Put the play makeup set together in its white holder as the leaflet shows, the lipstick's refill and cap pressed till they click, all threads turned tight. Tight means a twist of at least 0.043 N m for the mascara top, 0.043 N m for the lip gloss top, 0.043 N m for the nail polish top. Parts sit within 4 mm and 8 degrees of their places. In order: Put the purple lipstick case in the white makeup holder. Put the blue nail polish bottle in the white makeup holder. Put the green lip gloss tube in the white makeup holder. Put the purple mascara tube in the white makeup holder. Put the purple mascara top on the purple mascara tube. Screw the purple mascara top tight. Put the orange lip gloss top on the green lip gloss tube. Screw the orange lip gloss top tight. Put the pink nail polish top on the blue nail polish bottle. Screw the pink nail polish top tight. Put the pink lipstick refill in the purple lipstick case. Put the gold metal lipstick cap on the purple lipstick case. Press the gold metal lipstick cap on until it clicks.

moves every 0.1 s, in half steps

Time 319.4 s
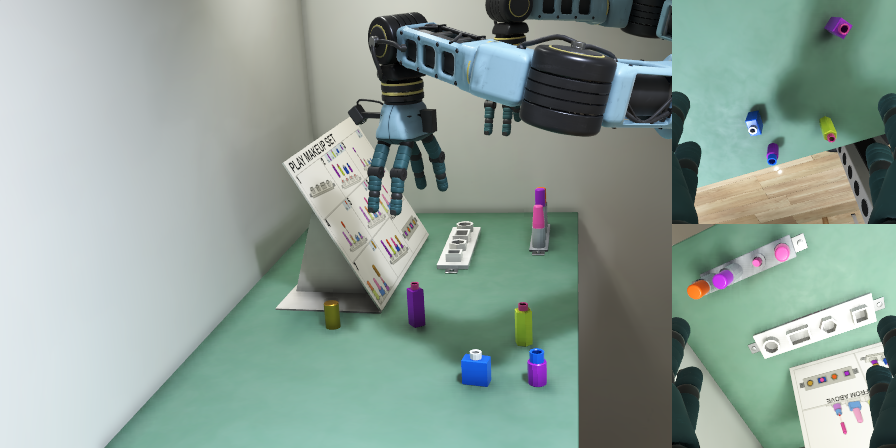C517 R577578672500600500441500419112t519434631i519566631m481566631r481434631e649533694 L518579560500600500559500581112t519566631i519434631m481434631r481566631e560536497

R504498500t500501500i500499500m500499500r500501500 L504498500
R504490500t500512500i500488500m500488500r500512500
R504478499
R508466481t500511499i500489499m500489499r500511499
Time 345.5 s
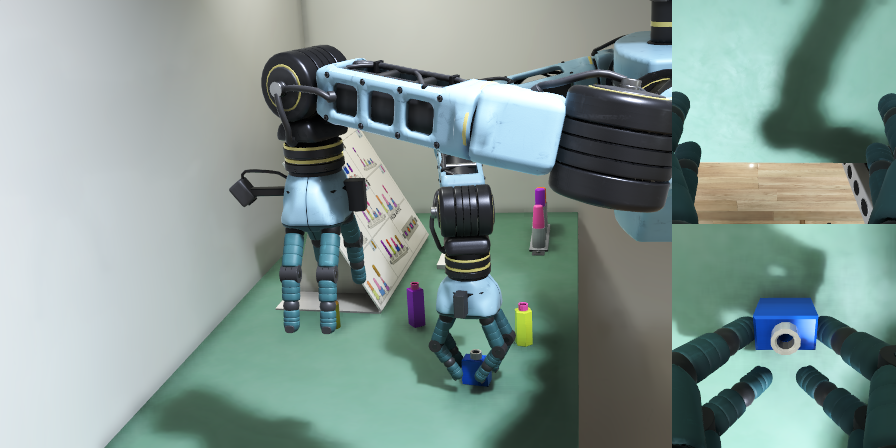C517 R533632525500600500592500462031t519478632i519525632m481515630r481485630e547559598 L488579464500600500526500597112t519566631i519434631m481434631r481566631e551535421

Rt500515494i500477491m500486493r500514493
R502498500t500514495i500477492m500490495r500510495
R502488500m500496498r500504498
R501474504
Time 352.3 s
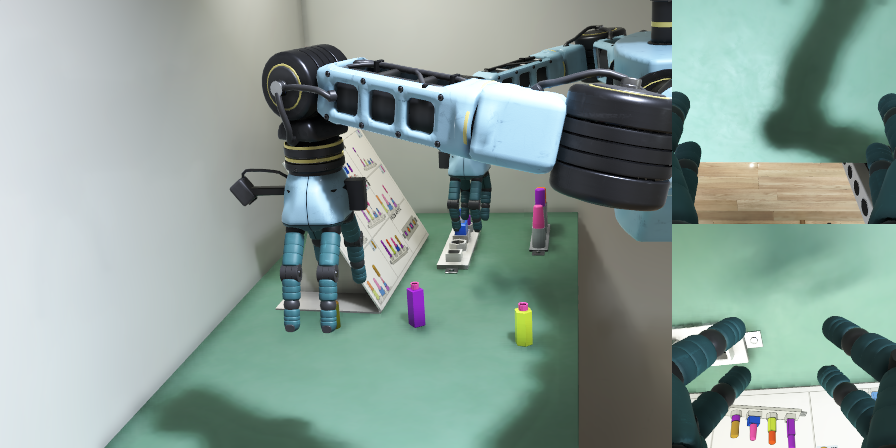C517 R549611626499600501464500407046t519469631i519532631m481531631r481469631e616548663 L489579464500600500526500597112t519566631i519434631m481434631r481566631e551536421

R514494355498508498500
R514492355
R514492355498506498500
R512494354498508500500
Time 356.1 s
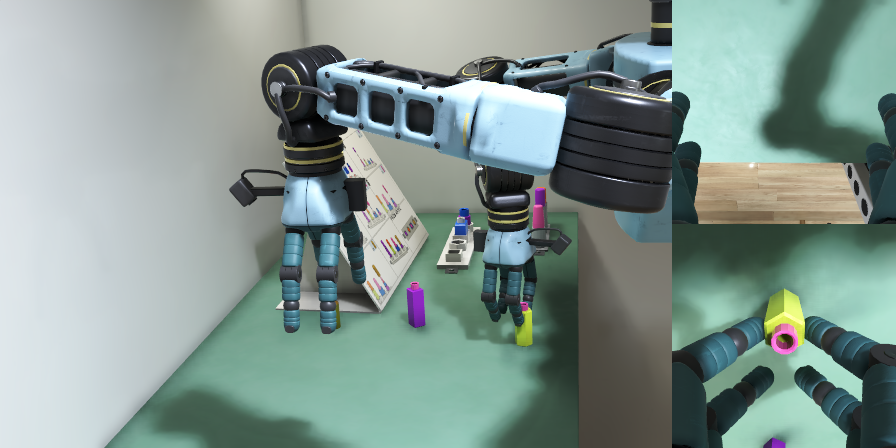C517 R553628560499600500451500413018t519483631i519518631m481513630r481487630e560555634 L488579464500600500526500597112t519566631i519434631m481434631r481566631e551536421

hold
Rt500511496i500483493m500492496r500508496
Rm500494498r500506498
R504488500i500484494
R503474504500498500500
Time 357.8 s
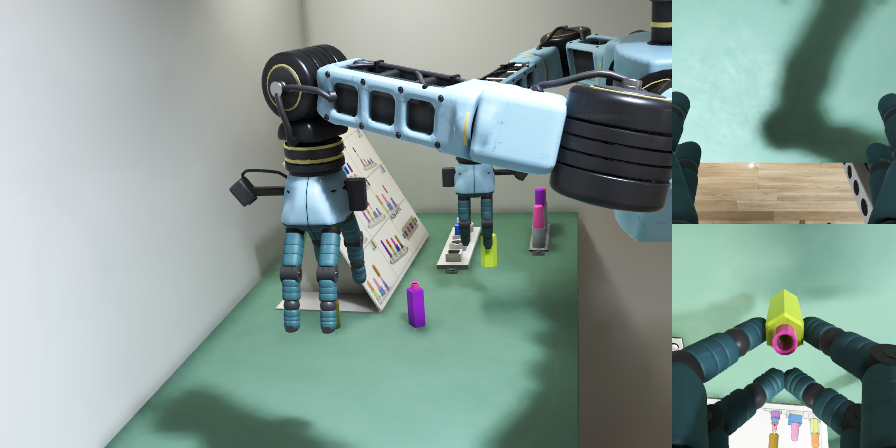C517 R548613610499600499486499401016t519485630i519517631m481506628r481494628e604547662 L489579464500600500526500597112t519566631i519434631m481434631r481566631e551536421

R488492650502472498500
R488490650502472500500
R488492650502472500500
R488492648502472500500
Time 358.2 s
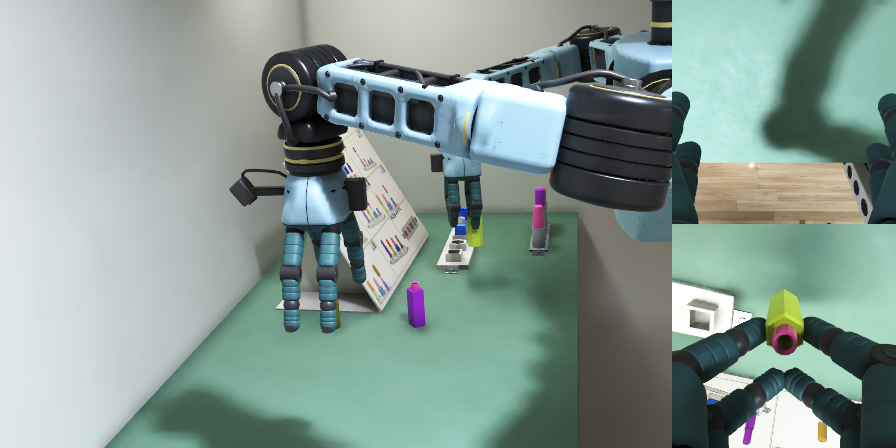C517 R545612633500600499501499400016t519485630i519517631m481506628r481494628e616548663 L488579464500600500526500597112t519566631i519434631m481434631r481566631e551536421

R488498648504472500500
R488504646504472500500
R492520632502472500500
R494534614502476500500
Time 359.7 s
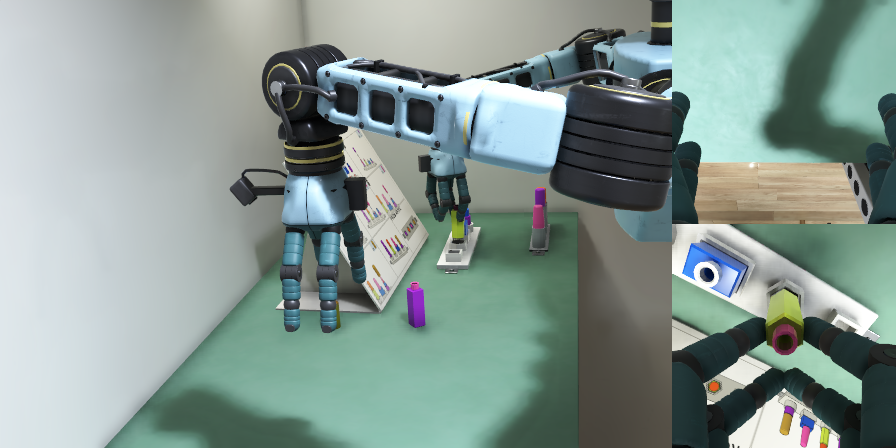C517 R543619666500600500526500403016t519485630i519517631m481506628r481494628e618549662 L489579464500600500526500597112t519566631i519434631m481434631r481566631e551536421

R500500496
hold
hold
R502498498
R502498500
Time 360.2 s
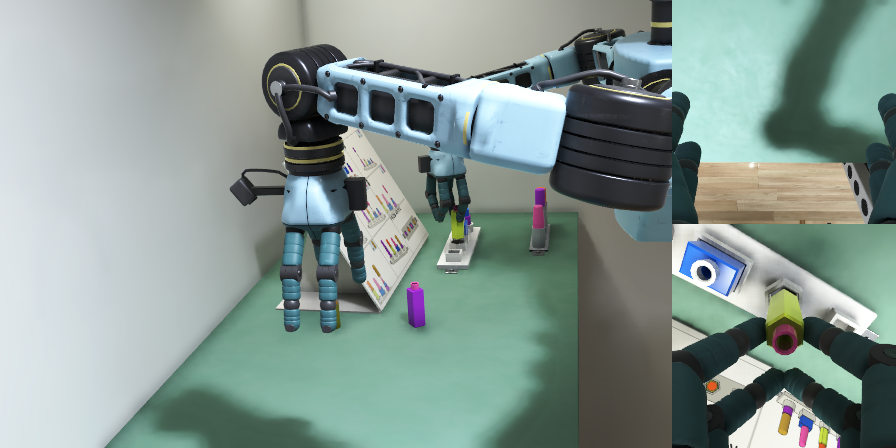C517 R543619666500600500526500403016t519485630i519517631m481506628r481494628e618549662 L489579464500600500526500597112t519566631i519434631m481434631r481566631e551536421

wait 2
R502504500
R500510500498500502500
R500522500
R500530500
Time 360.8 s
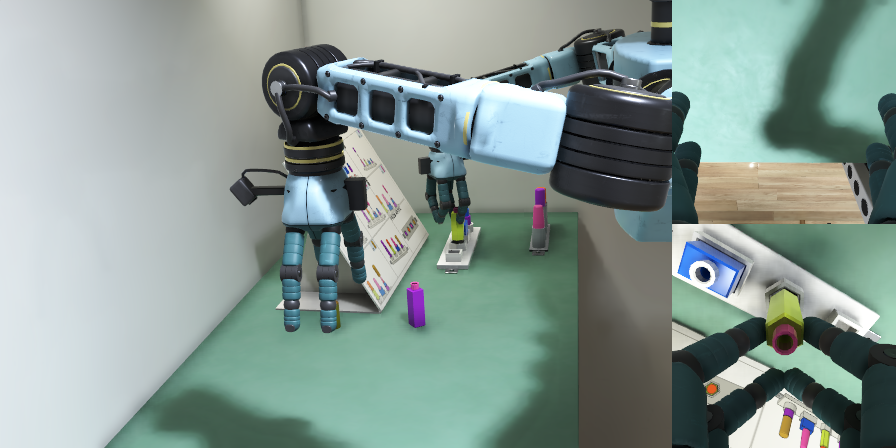C517 R543621666499600499526500403016t519485630i519517631m481506628r481494628e618550663 L489579464500600500526500597112t519566631i519434631m481434631r481566631e551536421

R502530500
R502524500
hold
R502506498
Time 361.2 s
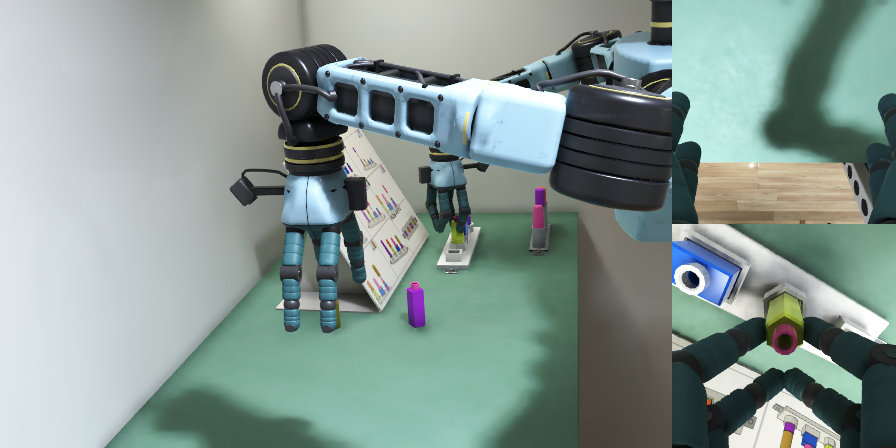C517 R543625666499600499526499403016t519485630i519517631m481506628r481494628e617550663 L488579464500600500526500597112t519566631i519434631m481434631r481566631e551536421

R502502498
hold
hold
R502498500t500505499i500491498m500497499r500503499
R502496500t500499500i500499500m500499500r500499500
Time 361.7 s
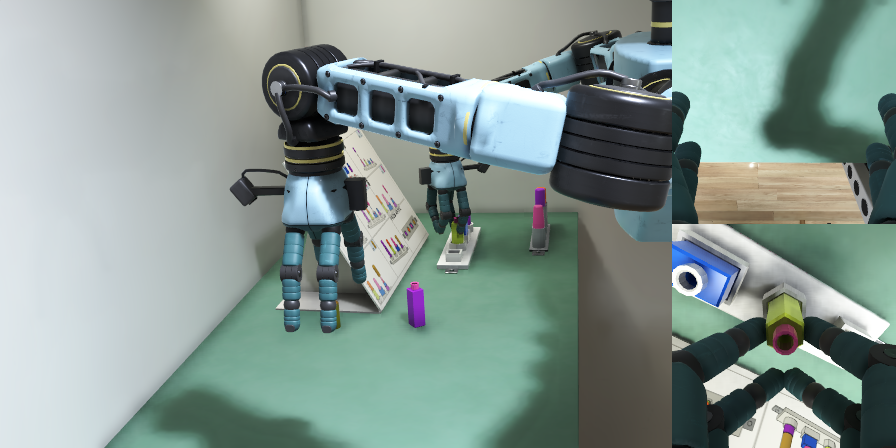C517 R543625666499600499526499403017t519484631i519517631m481506628r481494628e617550663 L489579464500600500526500597112t519566631i519434631m481434631r481566631e551536421

R502486500t500498500i500502500m500502500r500498500
R500472498t500496500i500504500m500504500r500496500
R499444494t500491500i500509499m500514501r500487501
R496420483500498500500t500491500i500509499m500515502r500486502
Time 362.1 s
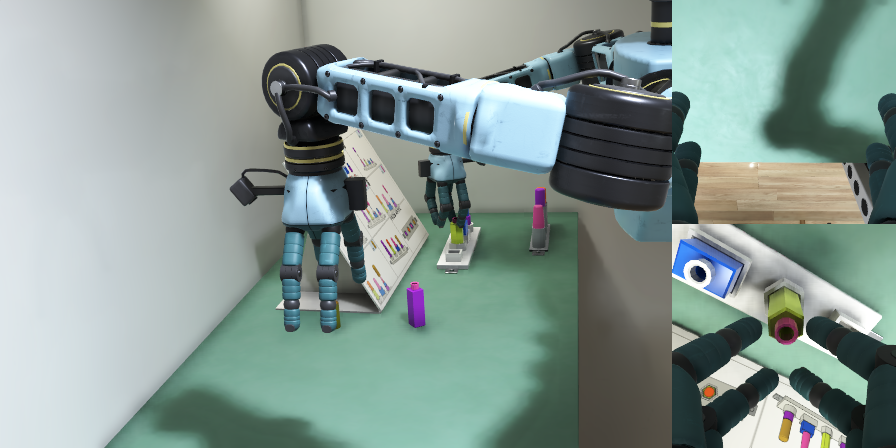C517 R542620666499600499526500403030t519477631i519523631m481514629r481486629e618550662 L488579464500600500526500597112t519566631i519434631m481434631r481566631e551536421

R489408456500494498500t500495500i500505500m500513502r500487502
R479408427m500508502r500492502
R468430397500492498500m500505501r500495501
R463456377500492500500m500503501r500497501
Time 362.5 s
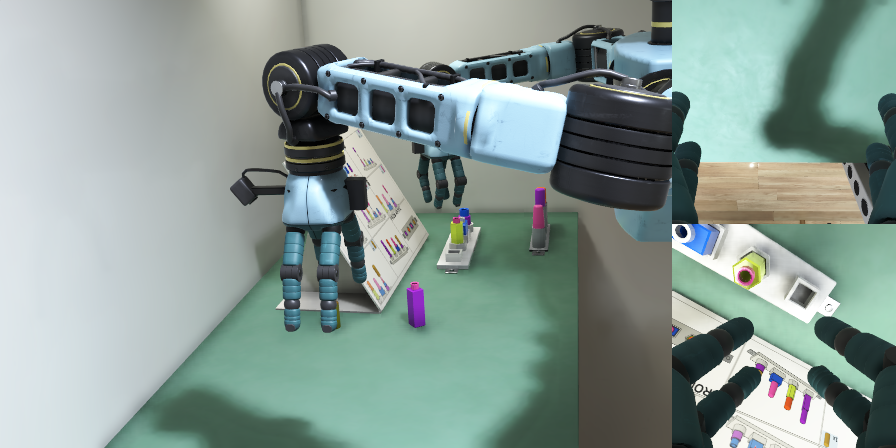C517 R539607654499600500529500404036t519474631i519527631m481524631r481476631e616548663 L489578464500600500526500597112t519566631i519434631m481434631r481566631e551536421

R460480364500492500500
R459494360500492500500e418490492 Le500500500
R459502358498492500500e409492487
R457504358498492500500e402490480
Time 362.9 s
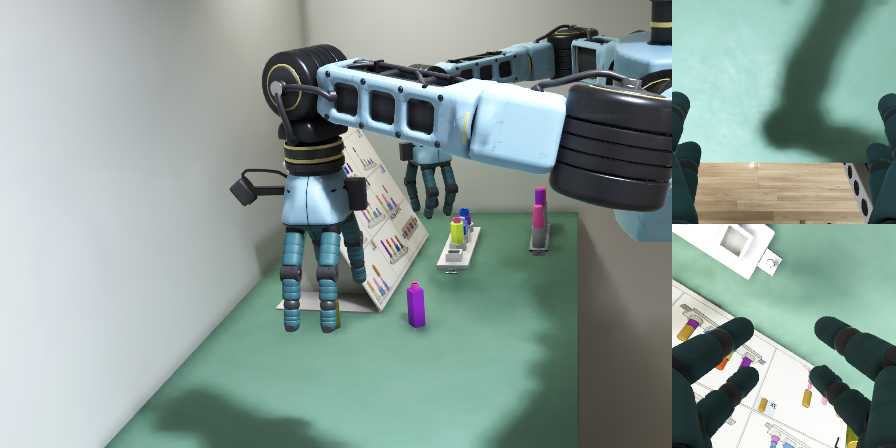C517 R531606632500600500533500406036t519474631i519527631m481526631r481475631e604547662 L488579464500600500526500597112t519566631i519434631m481434631r481566631e551536421

R457506358498494500500e396496473
R457506358498494500500e390496462
R457506358498494500500e387496452
R457506358498492502500
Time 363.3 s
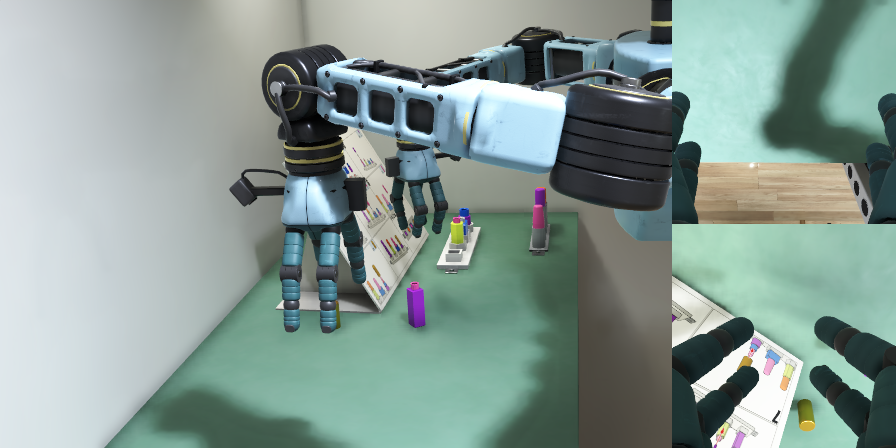C517 R524607610500600500537500407036t519474631i519527631m481526631r481474631e587546657 L488579464500600500526500597112t519566631i519434631m481434631r481566631e551535421

R457508360500492502500
R458514362500492502500
R463526375
R469538393498494502500
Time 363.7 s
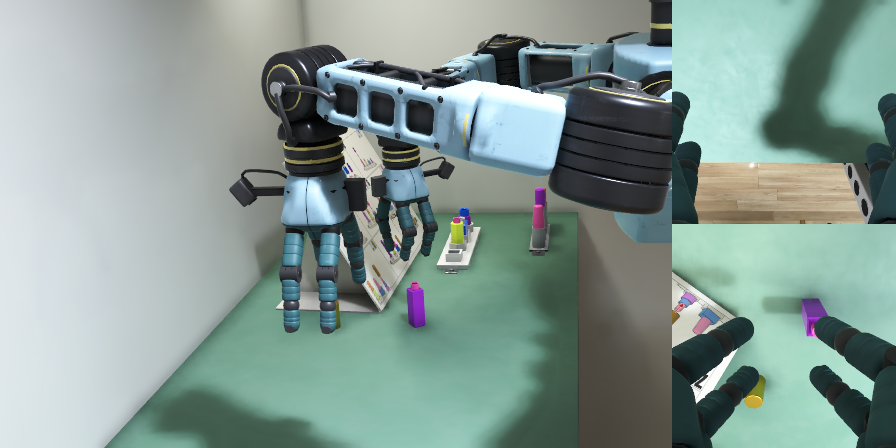C517 R517610589500600501540501408036t519474631i519527631m481526631r481474631e570547646 L488579464500600500526500597112t519566631i519434631m481434631r481566631e551536421

R479544427e448516449
R489544458498496502500
R496530481
hold
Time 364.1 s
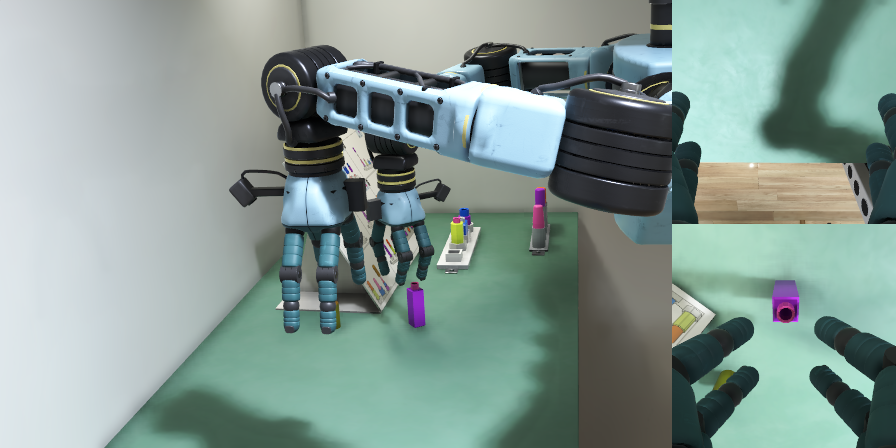C517 R514616581500600500542500409036t519474631i519527631m481526631r481474631e563549640 L488579464500600500526500597112t519566631i519434631m481434631r481566631e551536421

hold
R502502500
hold
R502500502
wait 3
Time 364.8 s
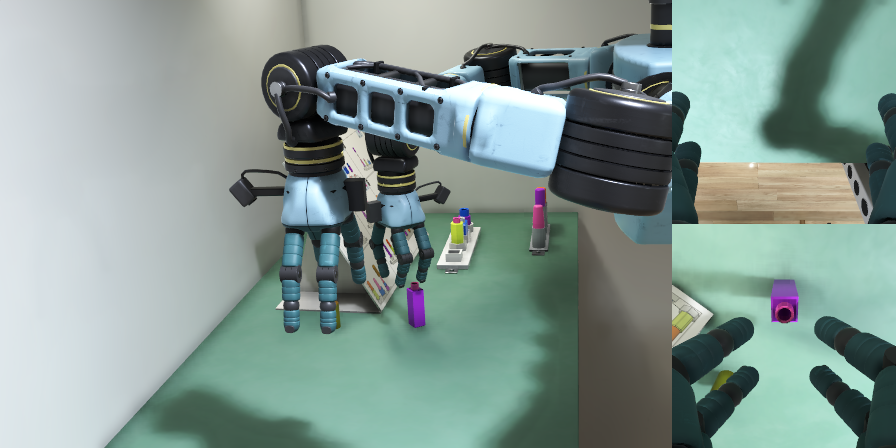C517 R514616581500600500542500409036t519474631i519527631m481526631r481474631e563549640 L488579464500600500526500597112t519566631i519434631m481434631r481566631e551536421

R503500504
hold
hold
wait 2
R502512500
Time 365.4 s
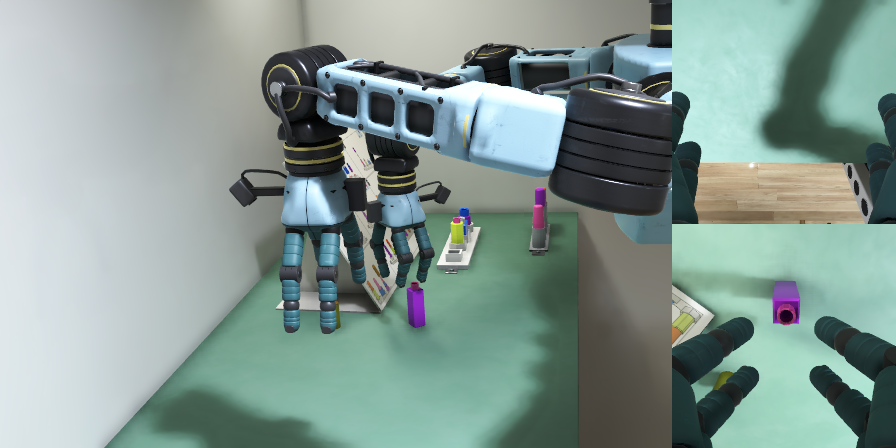C517 R515616582500600500542500409036t519474631i519527631m481526631r481474631e563550640 L488579464500600500526500597112t519566631i519434631m481434631r481566631e551536421

R502524500
R502538500
R502542500
R502538500
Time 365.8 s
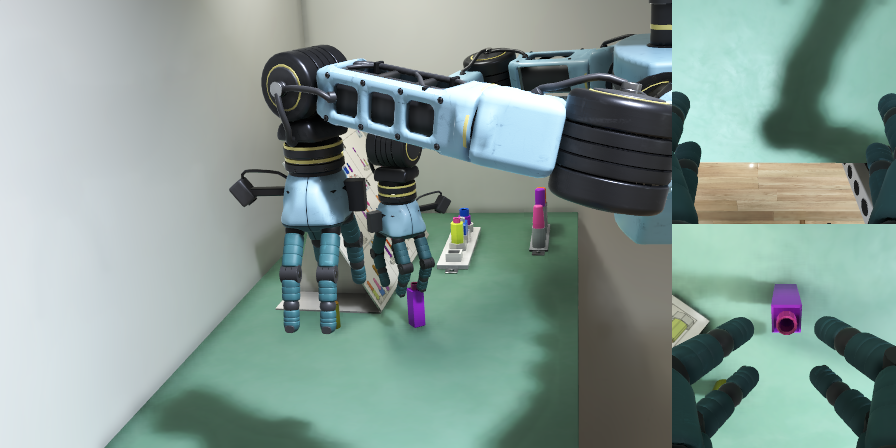C517 R514621581500600500542500409036t519474631i519527631m481526631r481474631e563552639 L488579464500600500526500597112t519566631i519434631m481434631r481566631e551536421

R504530500500500500500
R502518502
hold
hold
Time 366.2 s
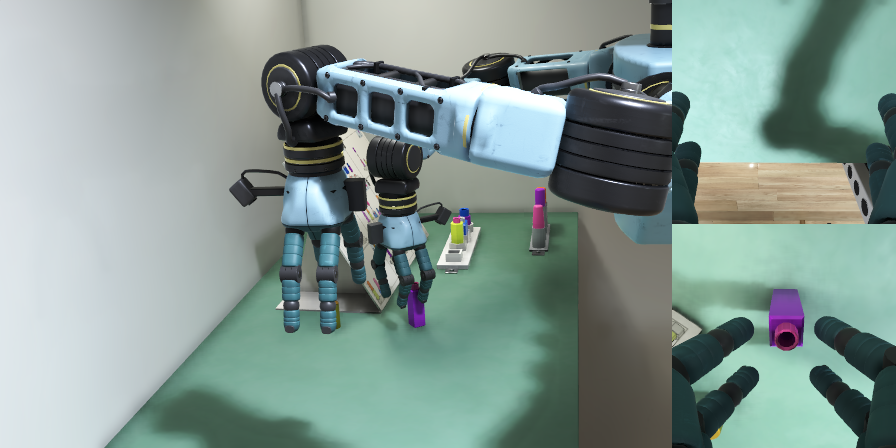C517 R514625581500600500542500409036t519474631i519527631m481526631r481474631e563554639 L488579464500600500526500597112t519566631i519434631m481434631r481566631e551536421

hold
R504500500
hold
Rt500505500i500494500m500494500r500506500
R502502500500502500500t500511500i500488500m500488500r500512500
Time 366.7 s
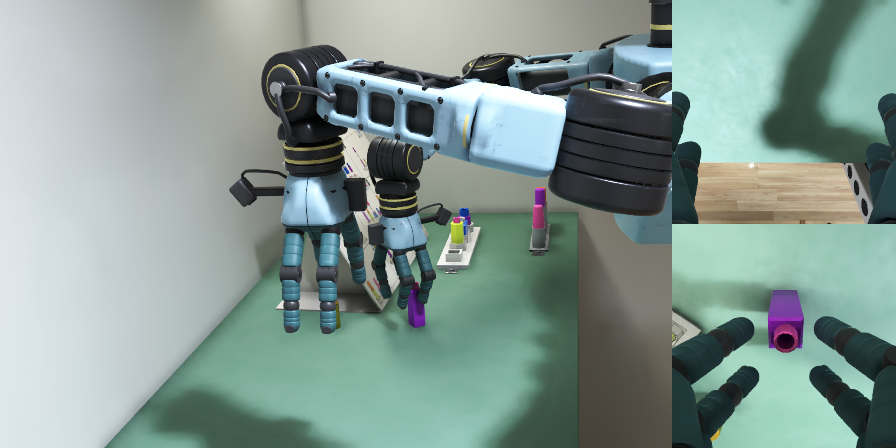C517 R515625581500600500542500409034t519475631i519525631m481525631r481475631e563554639 L488579464500600500526500597112t519566631i519434631m481434631r481566631e551536421

R502502500t500511500i500488500m500488500r500512500
Rt500506500i500494500m500495500r500505500
Rt500503499i500494498m500494498r500506498
R504500500t500506497i500488495m500490495r500510495
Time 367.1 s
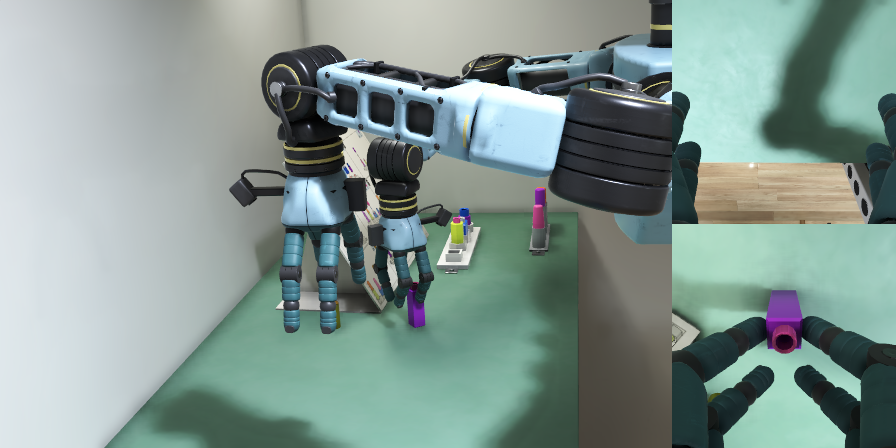C517 R515626581500600500541500409017t519484631i519517631m481514631r481486631e563554639 L488579464500600500526500597112t519566631i519434631m481434631r481566631e551536421

Rt500510496i500484493m500485493r500514493
Rm500489495r500511495
Rt500510496i500484494m500493497r500507497
hold
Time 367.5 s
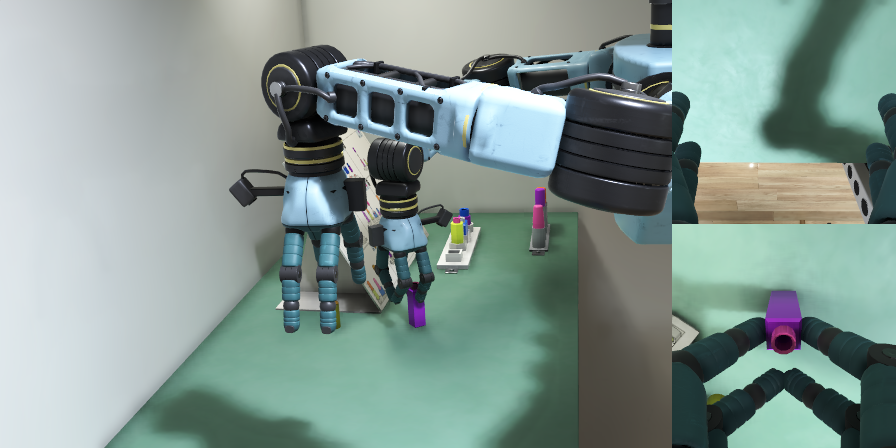C517 R515626581500600500541500409015t519485630i519515630m481506627r481494627e563554639 L488579464500600500526500597112t519566631i519434631m481434631r481566631e551536421

hold
R502488502
R503476504500502500500
R507456521500508500500
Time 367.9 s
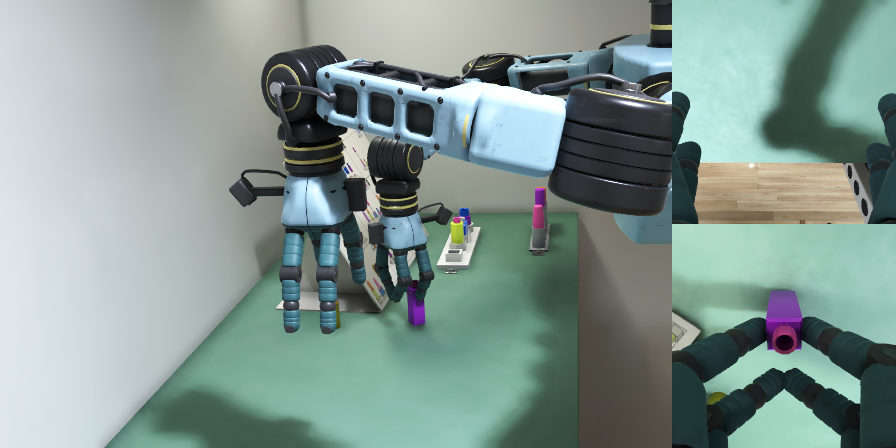C517 R515625581500600500541500409015t519485630i519516631m481506627r481494627e563553639 L488579464500600500526500597112t519566631i519434631m481434631r481566631e551536421

R514442546500518500500
R526442582500526500500
R536454613500532500500e578476570
R544470634500534500500e594480574
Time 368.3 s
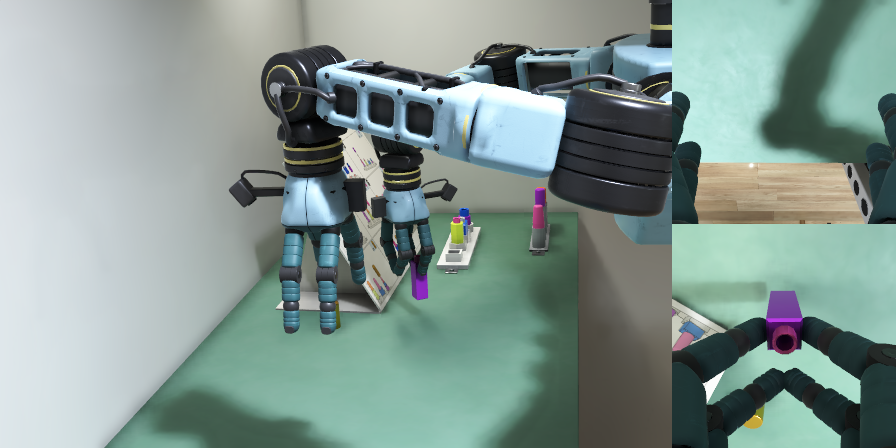C517 R518616591500600500530500405015t519485630i519516631m481506627r481494627e571550647 L488579464500600500526500597112t519566631i519434631m481434631r481566631e551536421

R547478643500536500500e606484571
R550484647502536498500e611492564
R550486647502536498500e612496554
R550486649502536498500e611498544
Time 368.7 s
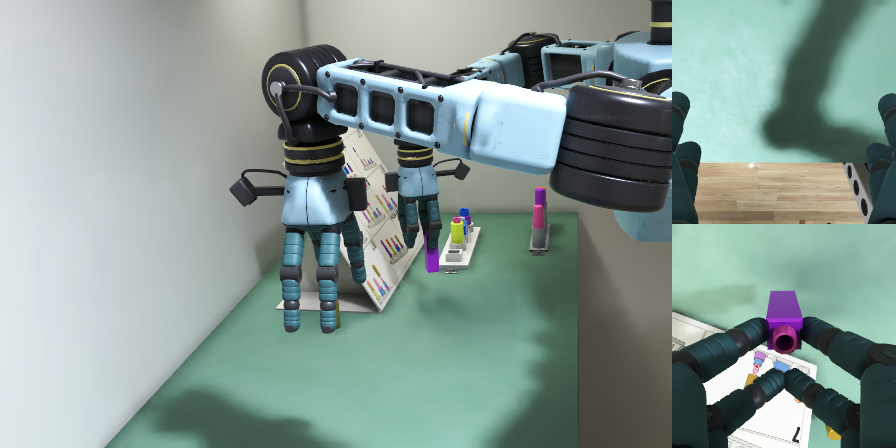C517 R525613614500600500511500401015t519485630i519516631m481506627r481494627e588548657 L488579464500600500526500597112t519566631i519434631m481434631r481566631e551536421

R550486649500538500500e609500533
R552488649500538500500e604500527
R551492645500536500500e597502518
R548506633502534498500e579504510
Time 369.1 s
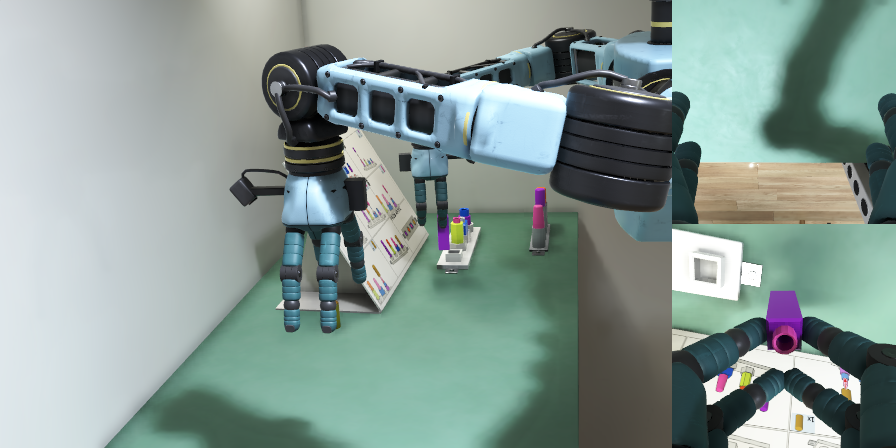C517 R533611637499600499491499400015t519485630i519516631m481506627r481494627e606548662 L489579464500600500526500597112t519566631i519434631m481434631r481566631e551536421

R542520616502530498500e560504505
R530530582502524498500
R520534551502518500500
R511526524
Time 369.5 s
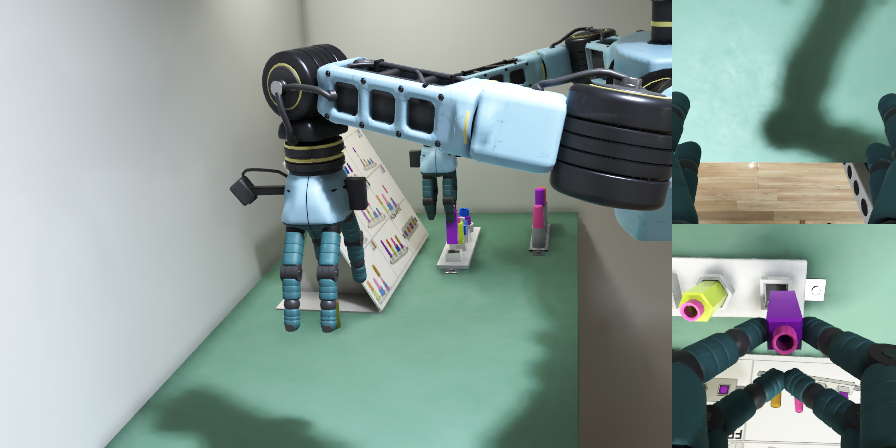C517 R538615652500600500477500403015t519485630i519516631m481506627r481494627e614549663 L489578464500600500526500597112t519566631i519434631m481434631r481566631e551536421

hold
R502506502
hold
R502500500
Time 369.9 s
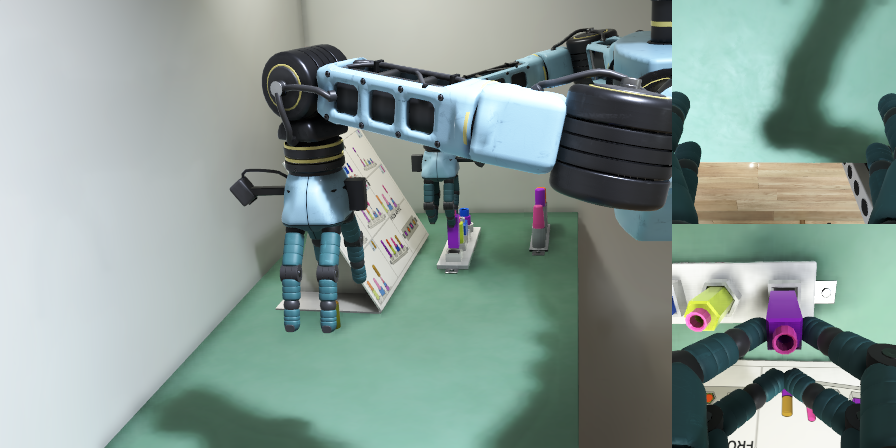C517 R539617654500600500474500403015t519485630i519516631m481506627r481494627e614549663 L489579464500600500526500597112t519566631i519434631m481434631r481566631e551536421

hold
R502500500
R500504500498500500500
R500512500494500499500
R500522500
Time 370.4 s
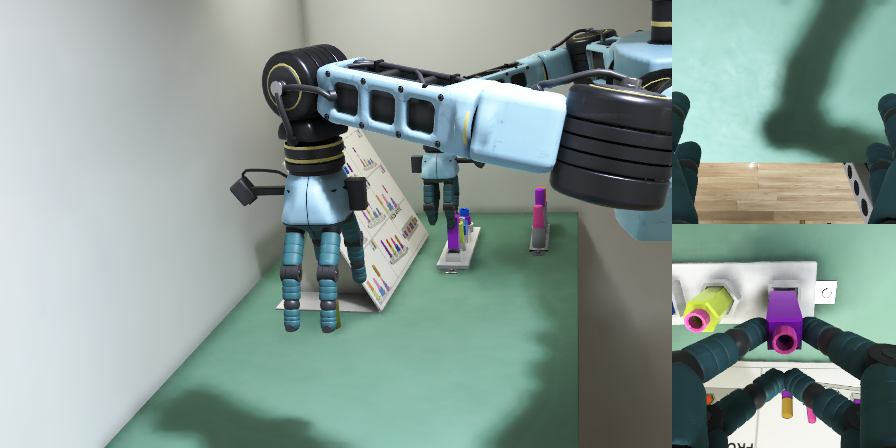C517 R539618654500600499474499403015t519485630i519516631m481506627r481494627e614549663 L489579464500600500526500597112t519566631i519434631m481434631r481566631e551536421

R500530500
R500530500
R502526500
R502518500
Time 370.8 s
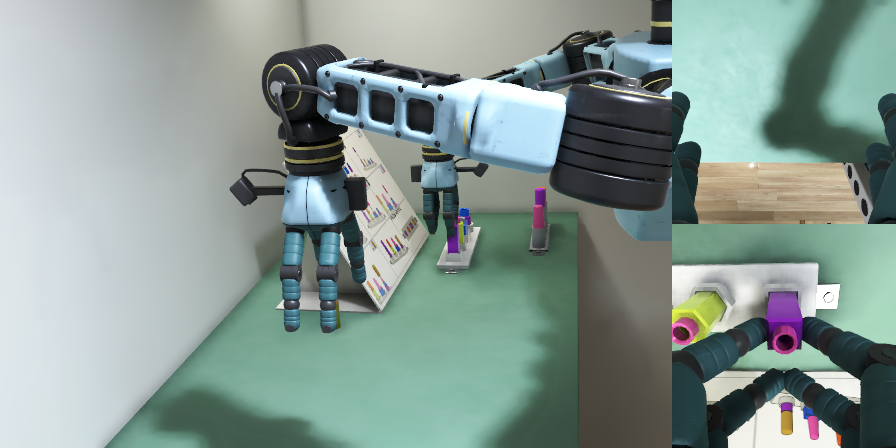C517 R539623654500600498474498403015t519485630i519516631m481506627r481494627e613550663 L488579464500600500526500597112t519566631i519434631m481434631r481566631e551536421

hold
R502502498500498502500
hold
hold
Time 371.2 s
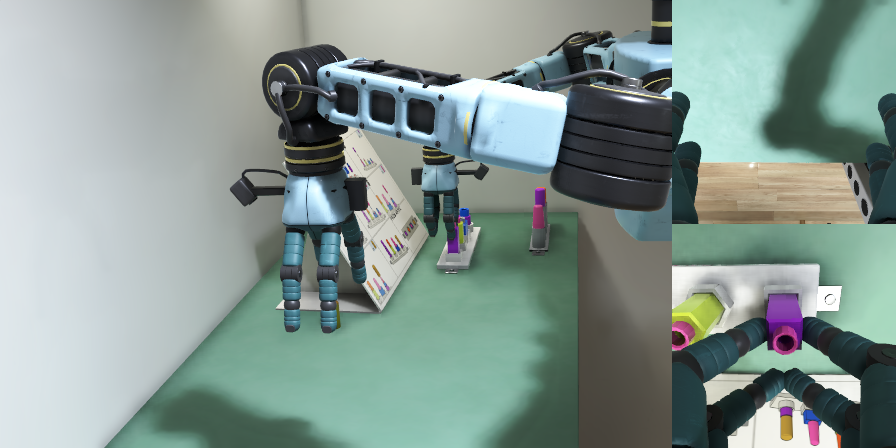C517 R539624654500600498475498403014t519485630i519516631m481506627r481494627e613550663 L489579464500600500526500597112t519566631i519434631m481434631r481566631e551536421

hold
Rt500507498i500487495m500495498r500505498
R502498500t500502499i500496498m500498499r500502499
R502488500t500499500i500501500m500501500r500499500
R504472500500498500500t500497500i500503500m500503500r500497500
R513446506500492500500t500495500i500505500m500505500r500495500
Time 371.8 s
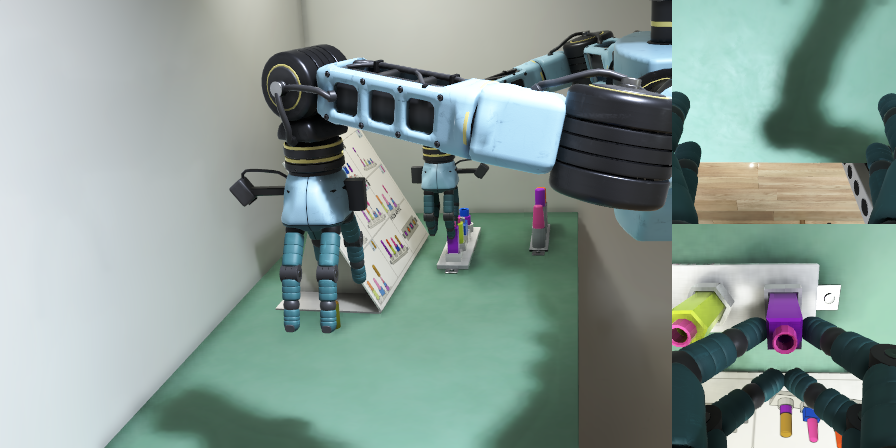C517 R539622654499600497475497403019t519483630i519518631m481508628r481492627e613550663 L488579464500600500526500597112t519566631i519434631m481434631r481566631e551536421

R526426515502484500500t500492500i500507500m500512502r500488502
R554424533502478500500t500495501i500505500m500513503r500487503
R582436552502472500500m500511503r500489503
R605454567500470498500m500507502r500493502
